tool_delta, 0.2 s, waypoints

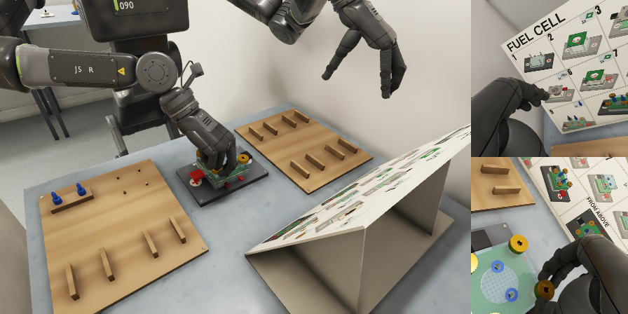R -30 384 428, 0 100 1, 92 0 -40, 17, tips 14 31 124, 24 62 126, 6 62 125, -9 40 59, -21 40 54. L 241 211 489, -1 100 0, -80 0 59, 96, tips 15 12 123, 21 -106 124, 4 -106 125, -13 -107 122, -28 -105 102. Base. Camera 446, 2 64 77, 100 -3 0

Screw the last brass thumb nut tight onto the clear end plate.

R501501500500500554485t503516495i499491498m500492496r500501498l500501498 L500500500t500500500i500500500r500501500l500500500 B500500500
